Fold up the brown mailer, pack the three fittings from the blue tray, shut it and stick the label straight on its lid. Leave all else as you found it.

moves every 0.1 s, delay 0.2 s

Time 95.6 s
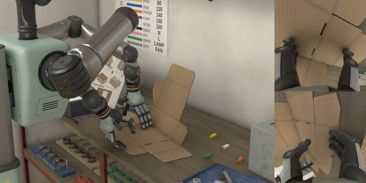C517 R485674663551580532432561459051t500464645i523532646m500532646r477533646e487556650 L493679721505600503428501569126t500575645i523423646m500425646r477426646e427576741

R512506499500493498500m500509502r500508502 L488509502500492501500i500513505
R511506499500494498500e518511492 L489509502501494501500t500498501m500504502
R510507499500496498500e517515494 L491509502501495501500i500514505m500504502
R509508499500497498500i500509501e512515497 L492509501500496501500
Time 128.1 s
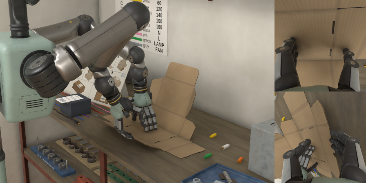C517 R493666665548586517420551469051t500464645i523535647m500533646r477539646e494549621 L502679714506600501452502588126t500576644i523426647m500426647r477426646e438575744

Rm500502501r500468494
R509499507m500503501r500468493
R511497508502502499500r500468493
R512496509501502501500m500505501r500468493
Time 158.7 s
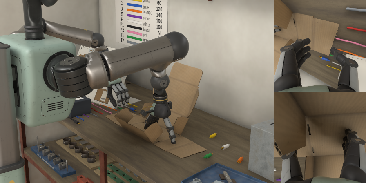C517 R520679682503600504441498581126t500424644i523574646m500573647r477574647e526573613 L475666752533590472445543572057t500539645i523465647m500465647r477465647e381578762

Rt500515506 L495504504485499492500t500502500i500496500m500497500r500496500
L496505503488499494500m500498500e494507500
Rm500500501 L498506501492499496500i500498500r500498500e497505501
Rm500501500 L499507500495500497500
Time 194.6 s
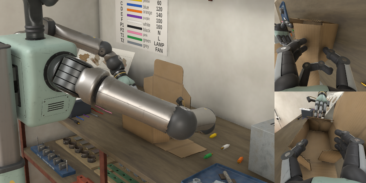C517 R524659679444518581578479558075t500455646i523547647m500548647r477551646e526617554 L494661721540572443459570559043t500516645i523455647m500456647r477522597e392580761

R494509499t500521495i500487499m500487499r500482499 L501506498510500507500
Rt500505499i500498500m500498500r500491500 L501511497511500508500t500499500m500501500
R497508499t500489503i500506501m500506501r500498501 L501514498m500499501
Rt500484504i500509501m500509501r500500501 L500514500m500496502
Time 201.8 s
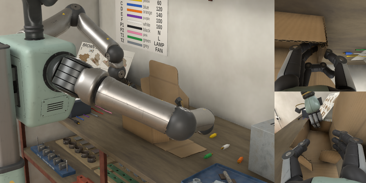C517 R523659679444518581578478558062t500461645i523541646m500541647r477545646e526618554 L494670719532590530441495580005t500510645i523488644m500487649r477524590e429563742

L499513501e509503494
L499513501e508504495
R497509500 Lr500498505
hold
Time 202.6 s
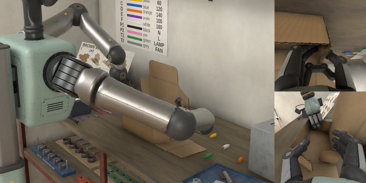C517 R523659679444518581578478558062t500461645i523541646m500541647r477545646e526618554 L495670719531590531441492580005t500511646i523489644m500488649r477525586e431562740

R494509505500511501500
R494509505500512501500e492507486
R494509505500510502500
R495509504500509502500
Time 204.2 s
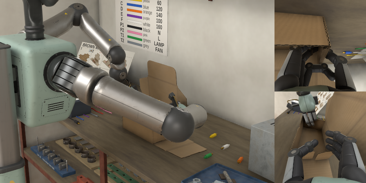C517 R527654673462529587576456548037t500475643i523529646m500530646r477530646e522611541 L495670719531590531442492581005t500511646i523489644m500488649r477525587e431562740

Rr500507500
R499500501r500504500 L499500501500500500500
Rr500501500
R499499500r500499500
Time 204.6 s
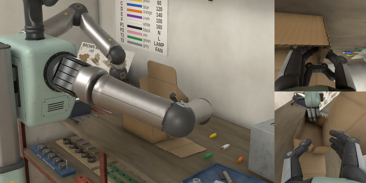C517 R528654672461532586572453550051t500465645i523534646m500534647r477540647e523610541 L495670719531590531441493581006t500511646i523488644m500488649r477525588e430562740

Rr500497499
Rr500497499
Rr500497499 Lr500498504
R499500500500500499500r500497500
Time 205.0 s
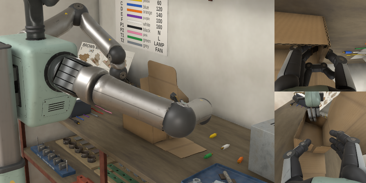C517 R528654672461532586572453550052t500464645i523534646m500534647r477537646e523609540 L495670719531590531441493581006t500511646i523488644m500488649r477524589e430562740

R504499491500496491500 L499504499
R512498479499491480500r500498500 L498508499500501501500
R518496471498488473500 L498509499
R519495469498486471500 L498509499500501502500
R519496469498486471500
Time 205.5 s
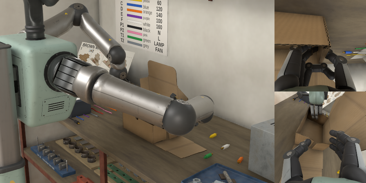C517 R532653665461541583557440556052t500464645i523534647m500534647r477534646e523604538 L495670719531590531442492581006t500511646i523489644m500488649r477524587e431562740

R519495469497487471500
R518495469497487471500
R517495470498487472500 L497508499
R514502475498488476500
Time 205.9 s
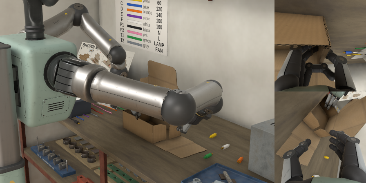C517 R540652651468559574515426566052t500464645i523534647m500534647r477534646e521596533 L495670719531590531442492581005t500511646i523489644m500488649r477525587e431562740

R511511481498491481500
R506522489499495489500
R501531496499498495500
R499525500
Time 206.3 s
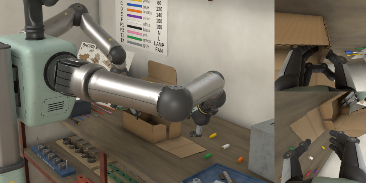C517 R546654641477569568483428567052t500464645i523534647m500534647r477534646e519594530 L495670719531590531442492581005t500511646i523489644m500488649r477525587e431562740

R499511501
hold
hold
hold
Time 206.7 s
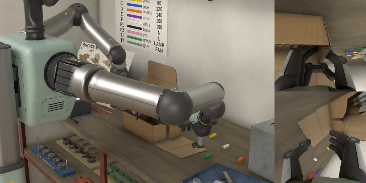C517 R546663640479571567478430568052t500464645i523534647m500534647r477534646e519596530 L495670719531590531442492581005t500511646i523489644m500488649r477525587e431562740

hold
R499498502
hold
R498499502
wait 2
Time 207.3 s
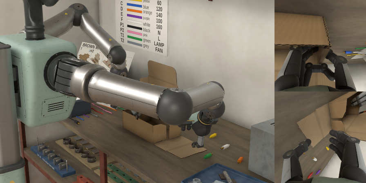C517 R546663640479571567478430568052t500464645i523534647m500534647r477534646e519596530 L495670719531590531442492581005t500511646i523489644m500488649r477525587e431562740

R500508500
R501516500500499500500e503502505
R501517501
R501513501
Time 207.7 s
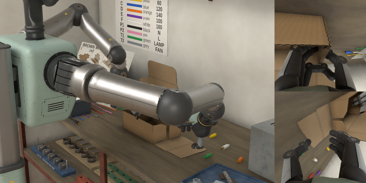C517 R546667640478571567478429567052t500464645i523534647m500534647r477534646e519596531 L495670719531590531442492581005t500511646i523489644m500488649r477525587e431562740

R499512501
R500509501
R499508501
R499508500
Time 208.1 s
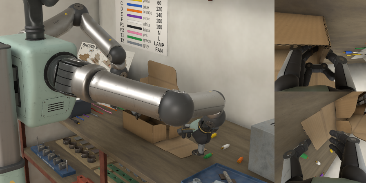C517 R547672641478571567478429567052t500464645i523534647m500534647r477534646e520598532 L495670719531590531442492581005t500511646i523489644m500488649r477525587e431562740

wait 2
Rt500497501
Rt500496501
R498501502t500495501
R496502506
R493502509t500494501
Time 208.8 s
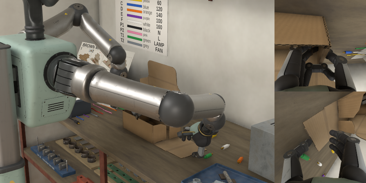C517 R547674641479571567478430567049t500467644i523534647m500534647r477534646e520598533 L495670719531590531442492581005t500511646i523489644m500488649r477525587e431562740

R491503511
R491503511t500493501
R491504511
R490506512t500495502
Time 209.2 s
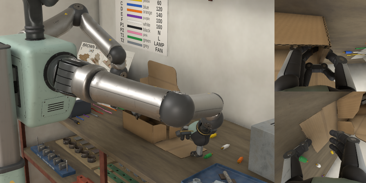C517 R546673643480572567478430568051t500465644i523534647m500534647r477534646e521599534 L495670719531590531442492581005t500511646i523489644m500488649r477525587e431562740

R489507512
R489508511
R490508510t500498502
R490508510t500499502 L499508498
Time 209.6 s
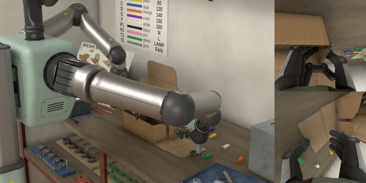C517 R545673644481573566477432569055t500461644i523534647m500534647r477534646e522599535 L495670719531590531442492581006t500512646i523490644m500489648r477525586e431562740

R490507510t500500502
R490507510t500501502
R490506510t500502502
R490506510503499503500t500504502
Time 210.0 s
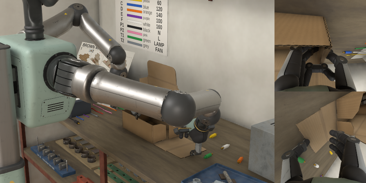C517 R545672645481573565477432570056t500460645i523534647m500534647r477534646e522599535 L495670719531590531442491581006t500512646i523490644m500489648r477525586e431562740

R490506510502499503500t500505502
R490505510t500507501
R490504510502500503500t500508501
R490504510502500502500t500509501
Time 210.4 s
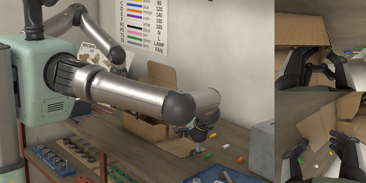C517 R545672645481574564476433571058t500458646i523534647m500534647r477534646e522598536 L495670719531590532442491581005t500512646i523490644m500489648r477525586e431562740

R491502509502499502500t500511500
R492501508502499502500t500512500
R492500508502500502500t500513499
R492499509501500502500t500514499
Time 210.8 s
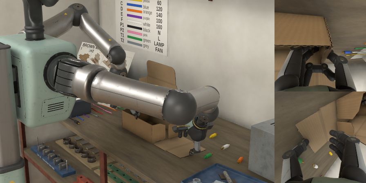C517 R544672646481576562476435572058t500458646i523534647m500534647r477534646e523598537 L494670720530590532442491581006t500513647i523491643m500490648r477525586e431562740

R492498509t500516498
R492497509501499501500t500517498
R493496509500500501500t500519498
R493494509500500501500t500520497
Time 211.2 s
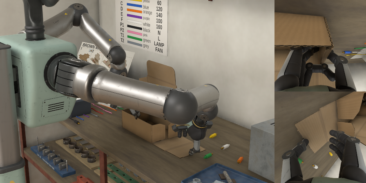C517 R544672646481577561476436573059t500457646i523534647m500534647r477534646e523598537 L494670720530590532442491581006t500513647i523491643m500490648r477525586e430562740

R493494510500500501500t500521497
R493495510499500500500t500523496
R492495511499499500500t500523496
R492494511498499501500t500524495
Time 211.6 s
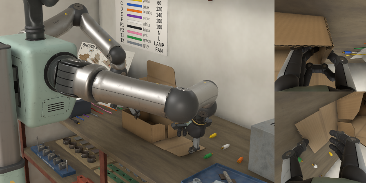C517 R543670646483580557475440576058t500458646i523534647m500534647r477534646e524597539 L494670720530590532442491581006t500513647i523491643m500490648r477525586e430562740

R493494512498500500500t500524495 Lm500505498
R492494512498500500500t500524495 Lm500507498
R492494513497500500500 Li500505498m500509497
R491495514496500500500t500523496 Lm500509497
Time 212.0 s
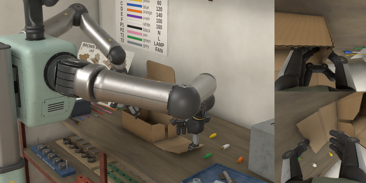C517 R543668647484584551474446580055t500461645i523534647m500534647r477534646e526596543 L494670720530590532442491581006t500514647i523492643m500491648r477525585e431562740

R491495514495500499500t500515498e507494518
R496493507493500498500t500492502
R496492506492500497500t500485503
R495493507491501497500t500485503
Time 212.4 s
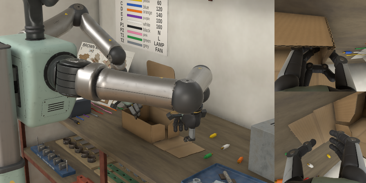C517 R540666652486589544472454584036t500480642i523534647m500534647r477534646e530593551 L495670719531590531442491581005t500515647i523493643m500493648r477525585e431562740

R494493510490500496500
R493494511489500496500e508484534
R492494512489500496500e506478537
R491494513488500496500e504477543
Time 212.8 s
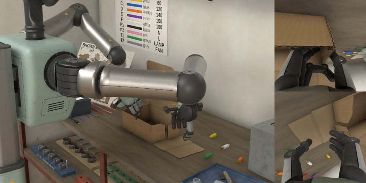C517 R538663655490594531471467590051t500466645i523534647m500534647r477534646e533588563 L495670719531590532442491581005t500515648i523493643m500493648r477525584e431562740

R491495514488500496500e502477544
R492495511489500496500e499477540
R499490501495500498500e497477516
R506486490503499501500e497483486
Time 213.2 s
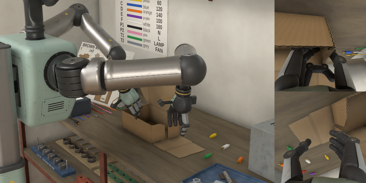C517 R535662660495599514469485594052t500464645i523534647m500534647r477534646e534578580 L495670719531590531442491581005t500515648i523493643m500493648r477525584e431562740

R511488481509496504500 L499507498499500501500
R514495477512493506500
R516504475514490507500r500501500
R517509474517487508500
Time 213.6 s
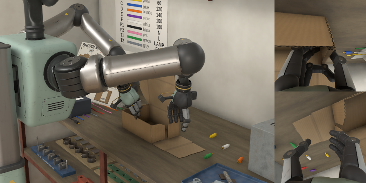C517 R538657655492598520466479592052t500464645i523534647m500534647r477534646e533575567 L495670719531590531442492581005t500515648i523493643m500493648r477525584e431562740

R517511472518486509500
R516511474517487509500
R510507485510492505500
L498507499
